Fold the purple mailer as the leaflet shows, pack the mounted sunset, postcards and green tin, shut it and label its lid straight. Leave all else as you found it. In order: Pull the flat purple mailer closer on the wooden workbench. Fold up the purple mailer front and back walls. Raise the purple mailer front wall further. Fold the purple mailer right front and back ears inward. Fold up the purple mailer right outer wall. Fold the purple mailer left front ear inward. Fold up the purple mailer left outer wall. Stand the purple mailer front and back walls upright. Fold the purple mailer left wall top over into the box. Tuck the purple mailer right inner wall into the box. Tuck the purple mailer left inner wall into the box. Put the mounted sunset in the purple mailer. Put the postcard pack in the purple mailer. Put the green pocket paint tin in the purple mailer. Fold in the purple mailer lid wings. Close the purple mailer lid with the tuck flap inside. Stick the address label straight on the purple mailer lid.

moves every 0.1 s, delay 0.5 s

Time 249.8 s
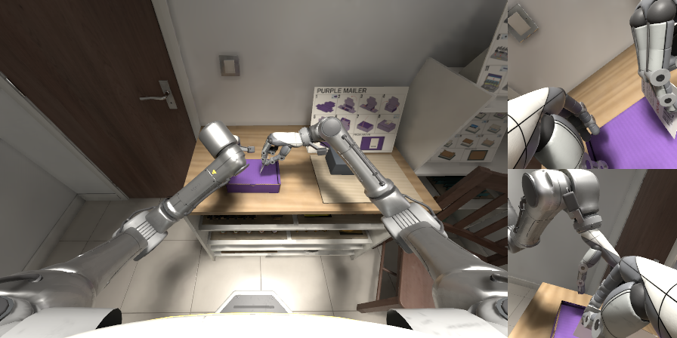C550 R511623362450584480414454520000t518546631i519556633m507548568r489547560e601614297 L485628370503600501497501400036t514475634i525423635m506423635r489423631e424624297 E500550

Rt503531482
Rt503531482
R499500500t503531482
Rt503531482
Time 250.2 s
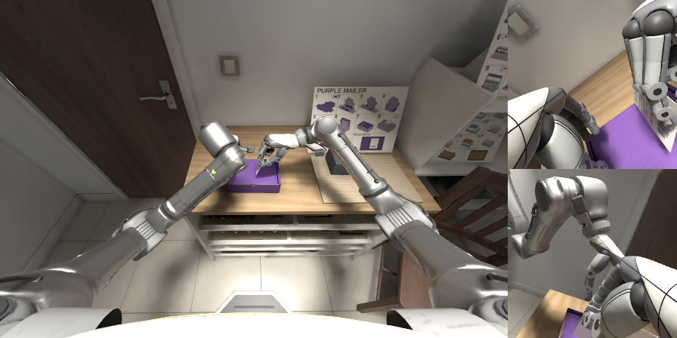C550 R509623361449583478414452517000t518546631i518556633m507548568r489547560e600614298 L484628370503600501496501400036t514475634i525423635m506423635r489423631e424624297 E500550

Rt503531482
Rt503531482
Rt503531482
R499501499500499502500t503531482
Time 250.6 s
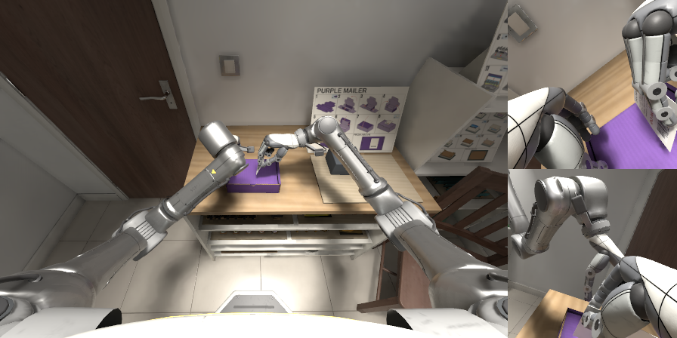C550 R509623361449583478414452517000t518546631i518556633m507548568r489547560e600614298 L484628370503600501496501400036t514475634i525423635m506423635r489423631e424624297 E500550

R497505499502496506500t503531482
R494509500503494510500t503531482
R493511500503493511500t503531482
R493512500503492510500t503531482
R493511500503492510500t503531482
R494511500502494509500t503531483
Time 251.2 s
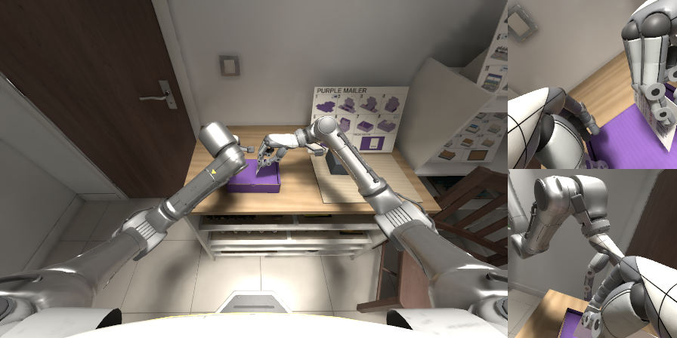C550 R509623362449583478414451516000t518546631i518556633m507548568r489547560e599614298 L484628370503600501496501400036t514475634i525423635m506423635r489423631e424624297 E500550

R497512500t503531483
R501512499t503531483 L502501499
R505510499t503531483 L508505501
R507508499t503531482 L514509503
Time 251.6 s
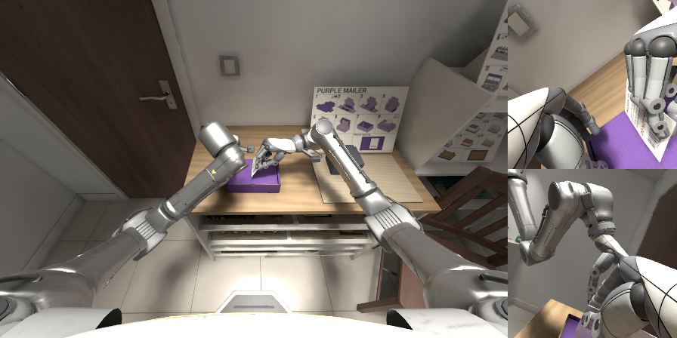C550 R506628362439575475422438505000t518546631i518556633m507548568r489547560e593618298 L484628370503600501496501400036t514475634i525423635m506423635r489423631e424624297 E500550

R508508499t503531482 L516510503
R507509499t503531482 L515511503
R506510499t503531483 L514511503501501499500
R504508499t503531483 L512508502
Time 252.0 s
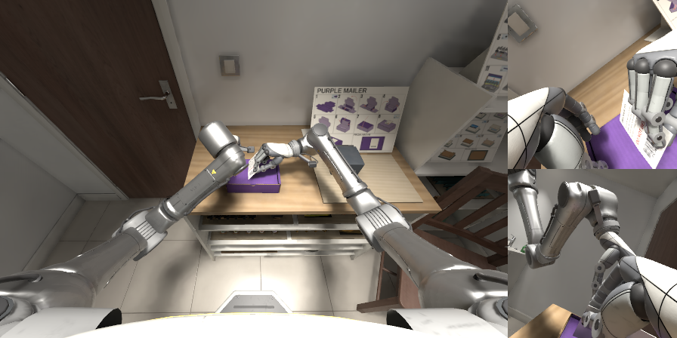C550 R505633362434571473427432500000t518546631i518556633m507548568r489547560e588619299 L485628370503600501496501400036t514475634i525423635m506423635r489423631e424624297 E500550

R502504499t503531483 L506503500
Rt503531483 L501500499
Rt503531483 L500500499500500500500
Rt503531483 L499499499
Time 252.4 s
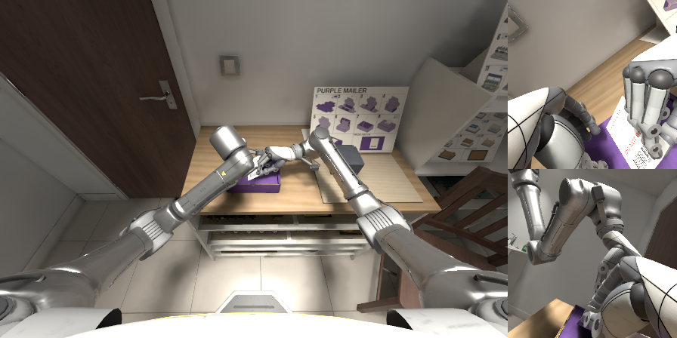C550 R508637362434571473427432500000t518546631i518556633m507548568r489547560e589620298 L491633372502600501496501400036t514475634i525423635m506423635r489423631e428625297 E500550

Rt503531483i508465476
Rt503531483
Rt503531483
Rt503531483
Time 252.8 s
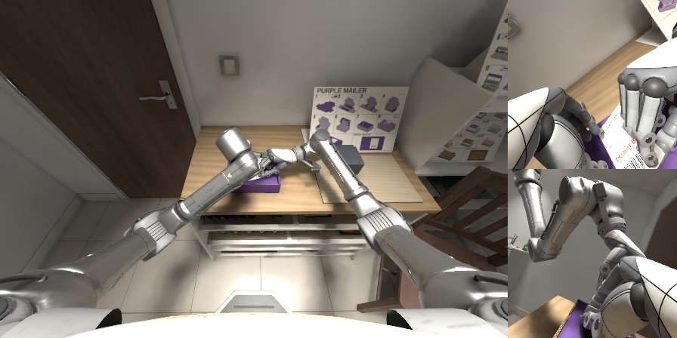C550 R509640362434571473427432500000t518546631i518556633m507548568r489547560e589620297 L494635373503600501495501400036t514475634i525423635m506423635r489423631e430626297 E500550

Rt503531483
Rt503531483
Rt502531483
Rt502531483
Rt502531483
R500499498500502500500t502531483
R500499497500503500500t502531483
R500499497501503501500t502531483
R500499497501503501500t502531483
R500499498500503500500t502531483
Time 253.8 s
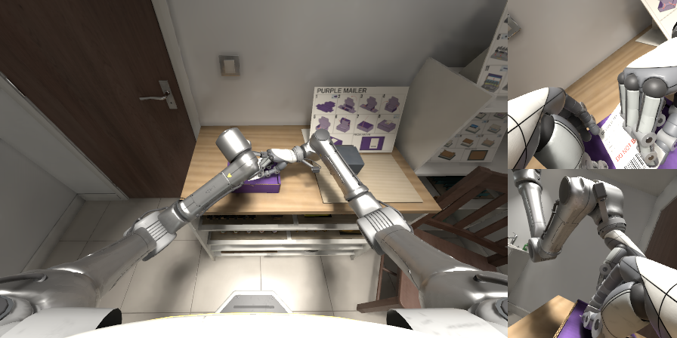C550 R509640362435571473427432500000t518546631i518556633m507548568r489547560e589620297 L494635373503600501495501400036t514475634i525423635m506423635r489423631e430625297 E500550

Rt502531483
Rt502531483
Rt502531483
Rt502531483
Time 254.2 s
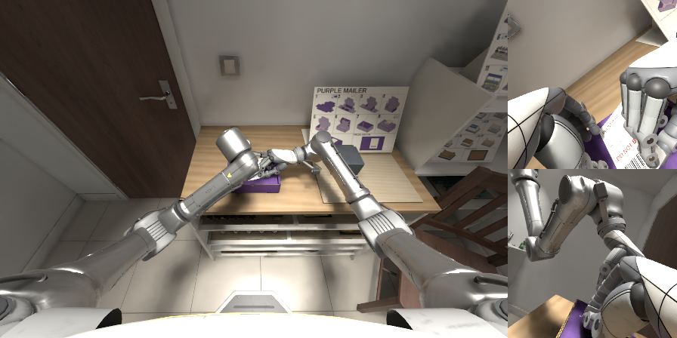C550 R509640362433570476427432502000t518546631i518556633m507548568r489547560e590622294 L494635373503600501495501400036t514475634i525423635m506423635r489423631e430625297 E500550

Rt502531483
Rt502531483 L503501499500496501500
Rt502531483 L508505499501491502500e509497506
Rt502531483 L511507498501489503500e507493510
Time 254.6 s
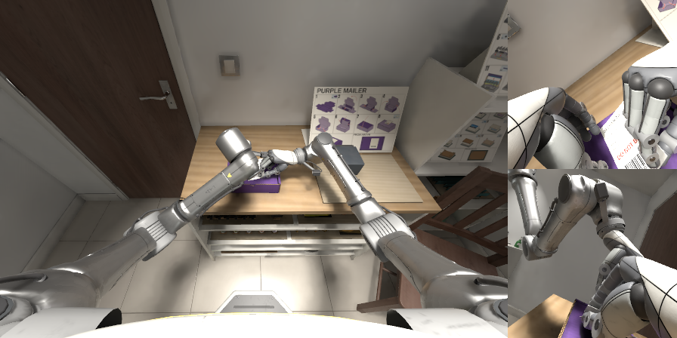C550 R510640362433571478427432504000t518546631i518556633m507548568r489547560e590622294 L494635373503600501495501400036t514475634i525423635m506423635r489423631e430625297 E500550

Rt502531483i508465475 L510508498500489503500e507491512
Rt502531483 L507507499500492501500e503492510
Rt502531483 L502507499e497495506
Rt502531483 L499507499e495498502
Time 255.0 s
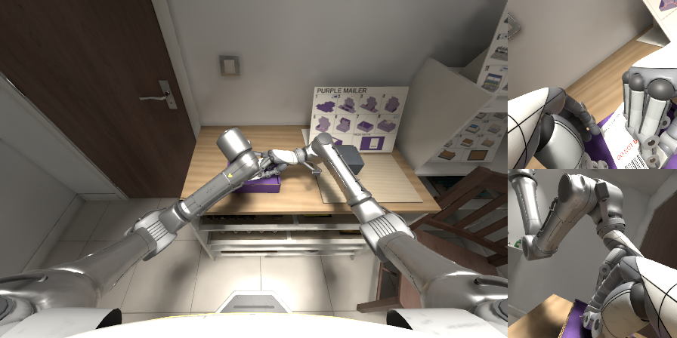C550 R510640362433571478427432504000t518546631i518556633m507548568r489547560e591622294 L495636373502600501497501400036t514475634i525423635m506423635r489423631e432626297 E500550

Rt502531483 L499507499
Rt502531483 L499505499
Rt502531483
Rt502531483
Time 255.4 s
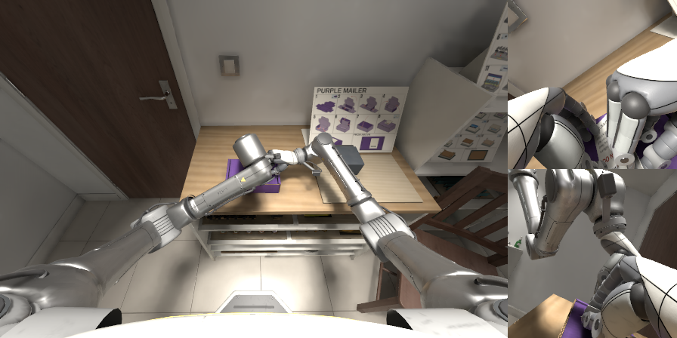C550 R509640362433570478427432504000t518546632i518556633m507548568r489547560e590622293 L499639372499600502512502401036t514475634i525423635m506423635r489423631e434623301 E500550

Rt502531483
R500499499t502526487i507469480
R500498499t500512495i502486493
R500497499t500500499i500501500 Lt500501500
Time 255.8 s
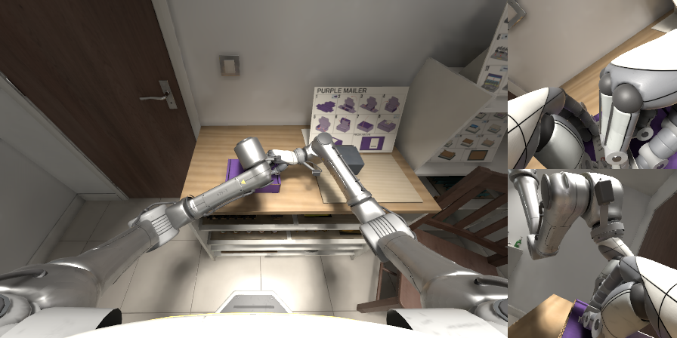C550 R509640362433571478427432504000t518546632i518556633m507548568r489547560e590622294 L499642373499600502513502401036t514475634i525423635m506423635r489423631e432623302 E500550

R500496499t500499500 Li501499501
R500496499i500501500
Ri500501500
R500498499t500499499i500502500
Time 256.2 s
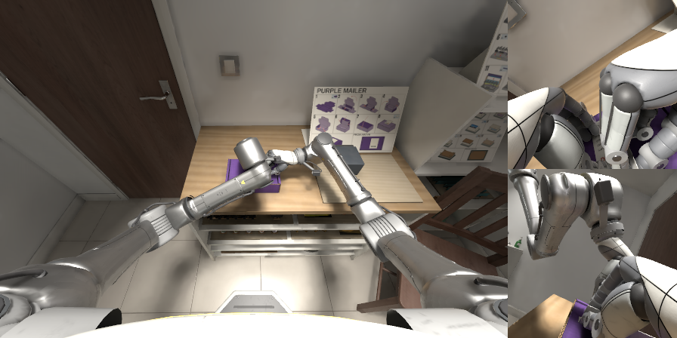C550 R510640362433570478427432504000t518546632i518556633m507548568r489547560e590622294 L499642373499600503513503401036t514475634i524423635m506423635r489423631e432623302 E500550

R500498499t499493500i499507501m500500502r500499502
Rt498486501i499513502m500497504r500497506
Rt497485502i498512502m500499508r500497507
Rt498487501m500500504r500498507 Li500498500
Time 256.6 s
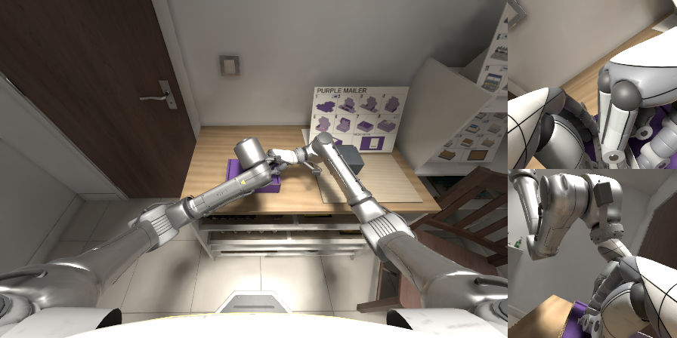C550 R510639362433571478427432504000t517543632i518557633m507548568r489547560e591622294 L499642373499600502513503401036t514476634i525424635m506423635r489423631e432623302 E500550

Rt498491501i499503500m500500503r500499505
Ri500501500m499500502
Rt499497501i500501500r500500502
R501500498t500498501m500500502 L499503499
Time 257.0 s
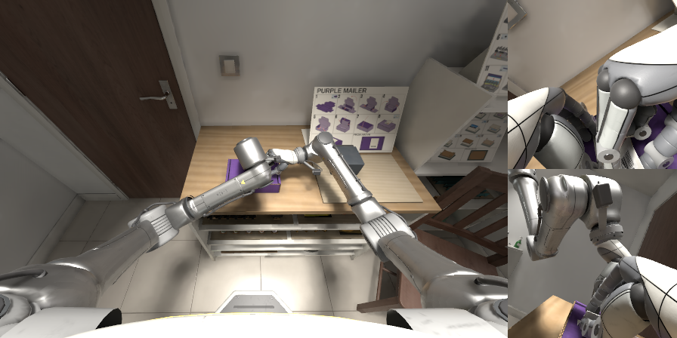C550 R510639362433570478427432504004t516536632i518564634m507548570r489546563e591622294 L499642373499600503513503401036t514476634i525424636m506423635r489423631e432623302 E500550

R502500496t500499501m500500502 L499504499
R503499493t500499501m500500502
R505499490m500500502 L499504499499500501500t500499500i500497501
R507498489t500499500m500500502
